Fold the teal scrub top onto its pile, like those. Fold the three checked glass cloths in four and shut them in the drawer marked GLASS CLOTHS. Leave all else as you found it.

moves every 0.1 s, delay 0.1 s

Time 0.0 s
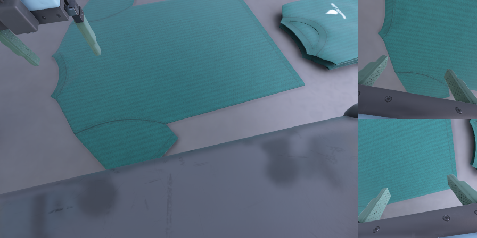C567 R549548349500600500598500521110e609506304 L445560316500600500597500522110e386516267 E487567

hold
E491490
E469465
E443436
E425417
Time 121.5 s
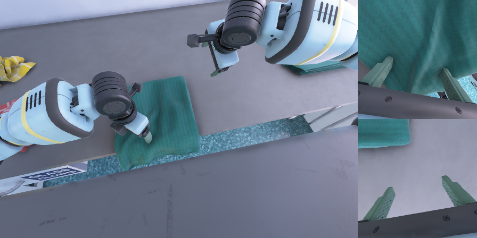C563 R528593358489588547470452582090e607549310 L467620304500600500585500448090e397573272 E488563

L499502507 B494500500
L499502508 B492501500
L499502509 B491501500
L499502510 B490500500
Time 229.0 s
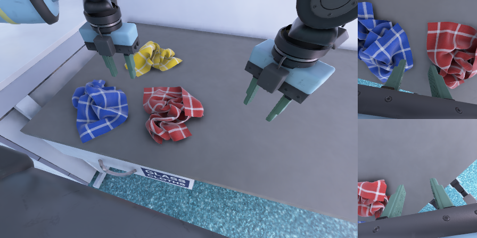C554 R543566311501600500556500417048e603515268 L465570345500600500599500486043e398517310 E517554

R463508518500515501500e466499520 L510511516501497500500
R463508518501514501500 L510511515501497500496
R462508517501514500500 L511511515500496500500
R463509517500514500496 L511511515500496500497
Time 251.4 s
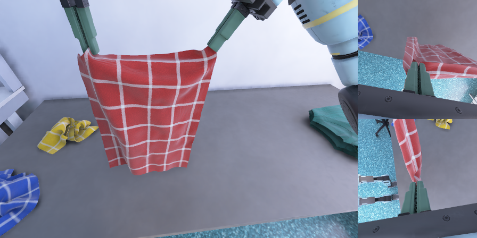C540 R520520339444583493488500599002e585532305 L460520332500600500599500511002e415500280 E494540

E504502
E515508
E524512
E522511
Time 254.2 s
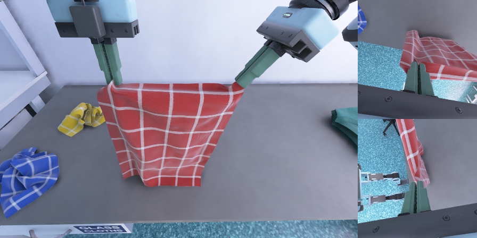C543 R532538322443582493501508600002e612539288 L471538323500600491600500500002e408507289 E500543

R501518514504500500500 L500517514505500500500e498504501
R500517516505500500500 L500517516504500500500
R500516517505500499500 L500516517504500500500
R500516518505500499500 L500516518505500500500
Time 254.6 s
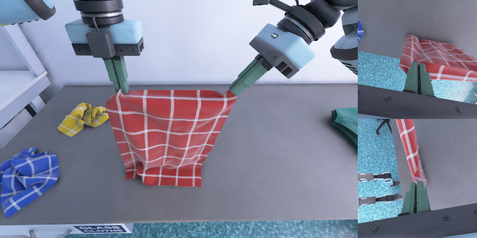C543 R532545328443582498500503600002e612542288 L471545328500600497600500499002e408508290 E500543

R500516519504500500500 L499516518505500500500
R500516518504500500500 L500516518505500500500
R500516518505500500500 L500515518505500500500
R500515518505500500500 L500515518504501500500
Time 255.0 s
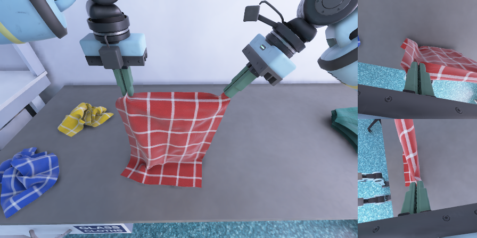C543 R532552336444583503500496600002e610546288 L471552336500600504600500500002e409512291 E500543

R500515518505500500500 L500515518504501500500
R500516518504500500500 L500516517504500500500
R500516517504500500500 L500517517504500500500
R500516517504501500500 L500516517504500500500e503506503
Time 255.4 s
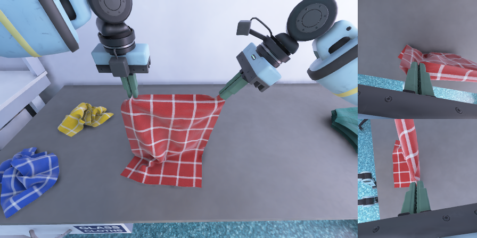C543 R532559344444582509500489599002e609549289 L471559344500599510600500499002e410516293 E500543

R500516516503501500500 L500516516504500500500e504504503
R500516516503500500500 L500515516504500500500
R500516516503500500500 L500515516503500500500
R500516517504500500500 L500516517503500500500
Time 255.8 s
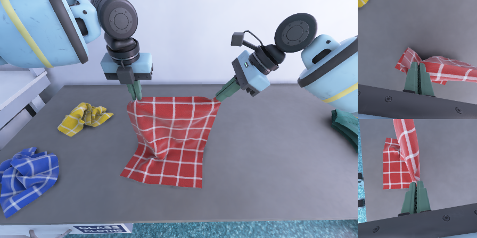C543 R532567352444582513500484599002e607553290 L471566352500599516600500500002e412520295 E500543

R500516517504500500500 L500516517503500500500
R500515517503500500500 L500516517504501500500
R500515517503500500500 L500516516504501500500
R500516517504500500500 L500515517504500500500
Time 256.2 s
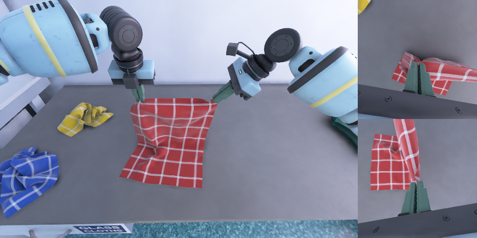C543 R532573359444581517500480598002e604555291 L471573359500598520600500499002e414523296 E500543

R500515516504500500500 L500514516503500500500
R501508510 L500509509
R500502503 L500503503
hold
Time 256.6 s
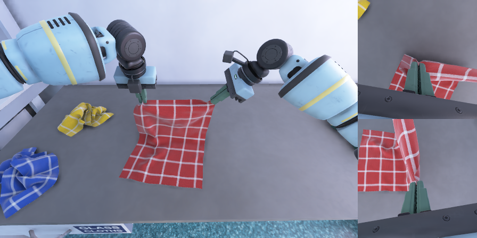C543 R532579365443580520500475597002e602558291 L471578365500597524600500499002e416527298 E500543

hold
hold
hold
E500506
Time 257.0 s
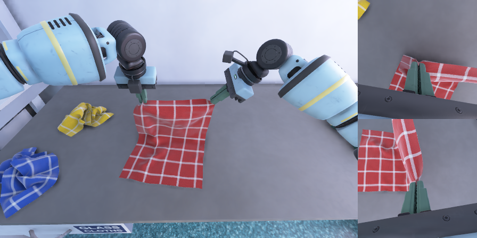C543 R532578365444580520500475597002e602558291 L471578365500597525600500499002e416527298 E500543

E500523
E500542
E500548
E500535
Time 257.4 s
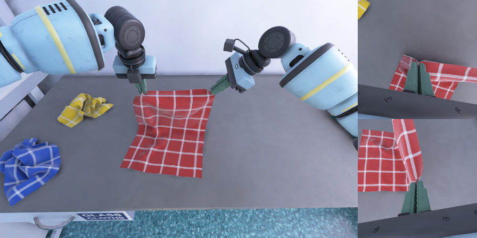C549 R532577367444580520500475597002e602556293 L471577367500597524600500499002e416525300 E500549

hold
hold
hold
hold
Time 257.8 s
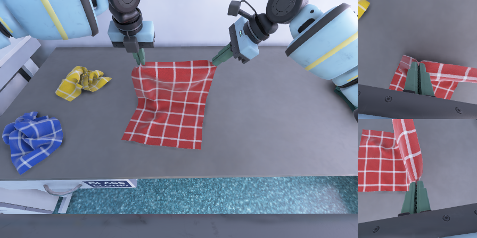C554 R532575368444580520500475597002e602554295 L471575369500597524600500499002e416523301 E500554

hold
hold
R493504499500504500500 L493503508500503500500
R485508498500507500500 L487507516500506500500
R484510496500508500500 L486510514500508500500
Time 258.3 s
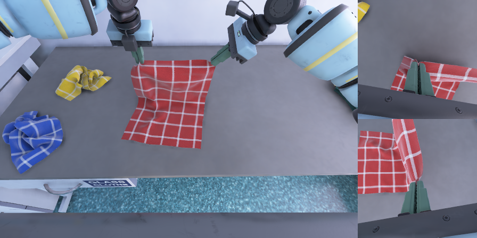C554 R529577368445580523505475597002e601556295 L468577372501597524600500495002e416525302 E500554

R487508494500508500500 L489509508501508500500
R492508490499506500500 L492508501500506500500
R496508487498504500500 L496507494498503500500e494501498
R498508484497502500500 L498507487497501500500e492498497
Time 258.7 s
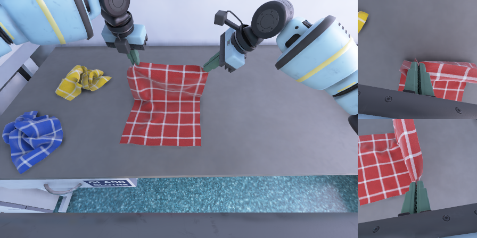C554 R525581364447580527514477596002e603558293 L465581373504597523599500486002e414527301 E500554

R498508482496500501500 L497507481496501501500
R498509482496500501500 L497509481496500501500
R498510483496500501500 L498511483496500501500
R498511485497500500500e506503496 L498512484496500500500
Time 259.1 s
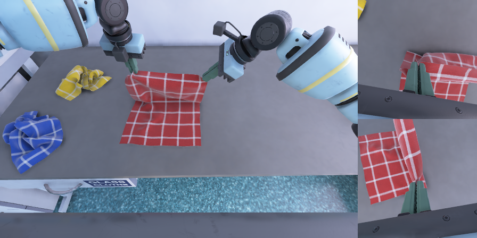C554 R524585356446581523515482597002e605561291 L464585365502598518599500486002e409528300 E500554

R498512485497500500500 L498512485497500500500
R498512486496500501500 L498512486497500500500
R498513486496499501500 L498513486496500501500
R498514486497499500500 L498514486496500501500
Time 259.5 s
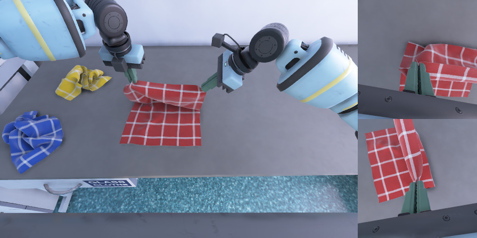C554 R523590350446582519515487598002e608563289 L463590359502599513599500486002e406530299 E500554

R498514486497500500500 L498514486497500500500
R498514487497500500500 L498514486497501500500
R498515486496500500500 L498515486496501501500e496503498
R498514486496500501500 L498514487496500501500e496503498
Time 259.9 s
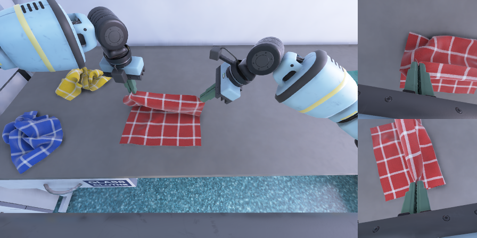C554 R522596344446583515515492599002e609567286 L462596352501600508599500485002e404533298 E500554

R498513486497500501500 L498513487497500500500e495504498
R499513486497500500500 L498514486497500500500
R498513487497500500500 L498512486497500500500
R498514486496500501500 L498513486496500501500
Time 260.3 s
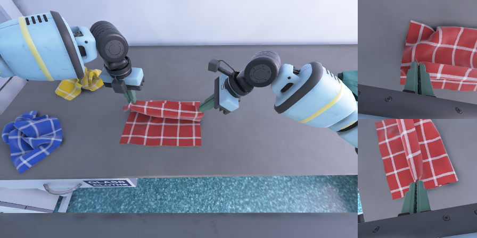C554 R521602337445583511515497599002e610570284 L461602346501600503599500486002e402534297 E500554

R498513486496500501500 L498513486496500501500
R498513486497500500500 L498513486497500501500
R498513486497500500500 L497513486497500500500
R498514486497500501500 L498514486497500500500
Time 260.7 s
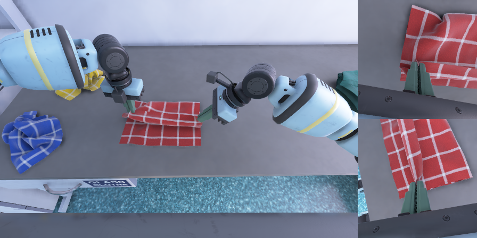C554 R521608331444583507515502599002e611573281 L460608340500600498599500486002e400537296 E500554

R498512487497500501500 L498513487497500500500
R499507492 L499507492
R500503498
L500500500
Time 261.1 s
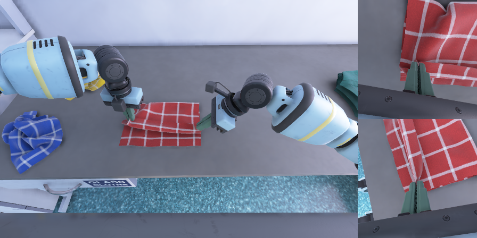C554 R520612328444582505515505599002e612575280 L460611337500600496599499486002e399539295 E500554

hold
hold
hold
R500499500
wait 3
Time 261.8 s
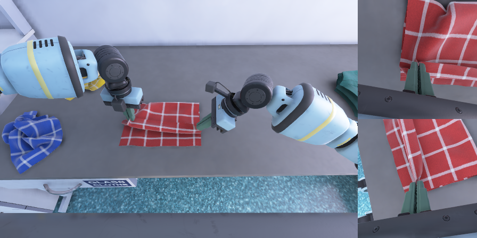C554 R520611328444583504515505599002e612575280 L460611337500600495599499486002e399539295 E500554

R499491506502499500500e499492505 L499492503502499500500
R499482512503497499500 L498483506503498500500
R498479514504497499500 L498479507504497500500
R498480513504497500500 L498480507504497500500
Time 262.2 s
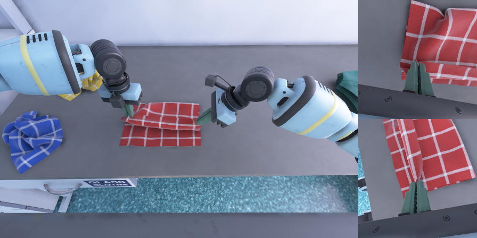C554 R520606332444583506512501599002e611571283 L459606339500600500599500489002e398537295 E500554

R499479513505497500500 L498480508504497500500e497488498
R499480514505497500500 L498480508504497500500e498485498
R498480514504497500500 L498480507504497500500e498488498
R498480513504497500500 L498479507505497500500
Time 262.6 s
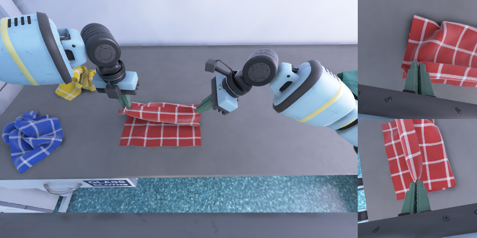C554 R519597338444582509507494600002e608567286 L458597342500600506600501494002e397531294 E500554

R499480513504497499500 L498480507504497500500
R499479513505497499500 L498479507504497500500
R499480514505497500500 L497481507504497500500
R498482513504497500500 L498481507504498500500
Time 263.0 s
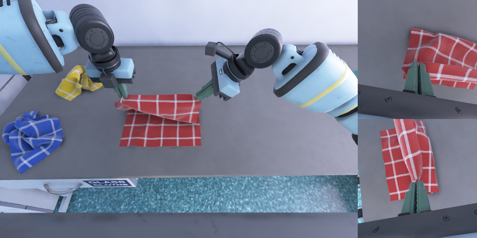C554 R519589343444582512503488599002e607564289 L457589345500599512600501498002e396528293 E500554

R499488508 L499488504503499500500
hold
hold
hold
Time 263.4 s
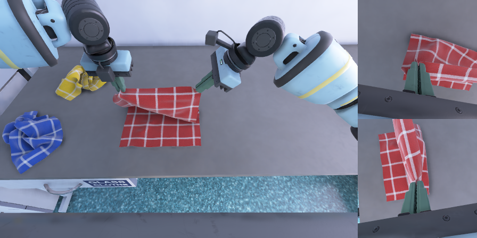C554 R518585346444582513501485599002e605561291 L457585346500599515600501499002e395526292 E500554

hold
hold
hold
L499500500
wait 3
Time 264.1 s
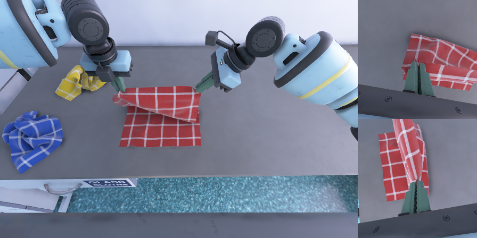C554 R518585346444582513501485599002e605561291 L457585346500599515600501499002e395526292 E500554

B503501500
B515504500
B530508499
L499503505 B542512498
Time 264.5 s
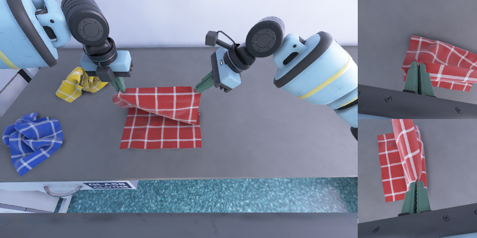C554 R518584346444582513501485599002e605562292 L456584346499599516600501499002e395527294 E500554

B546513498
R499501501500499500500 B542511499
B530507499
B513503499
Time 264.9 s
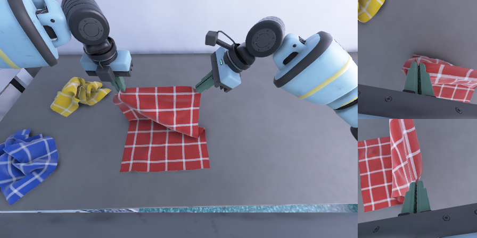C555 R518585346444582512500486599002e605561290 L457585346500599514600500499002e395526291 E500554

hold
hold
hold
hold
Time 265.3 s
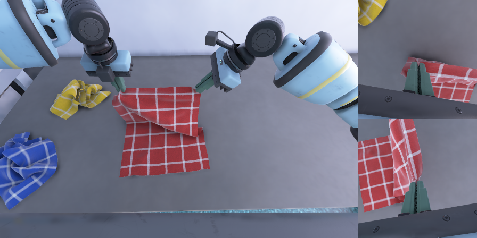C554 R518585346444582512500485599002e605562292 L457585346499599515600501499002e395526293 E500554

hold
hold
hold
R503505508502500500500 L503505508501500500500
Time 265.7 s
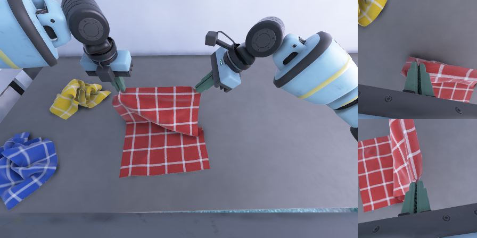C554 R518585346444582512500485599002e605562291 L457585346499599515600501499002e395526292 E500554

R505510516503500500500 L505510516503500500500
R506512519503500500500 L506512518504500500500
R505511519503500500500 L506511517504500500500
R505511518504500500500 L506510517503500500500
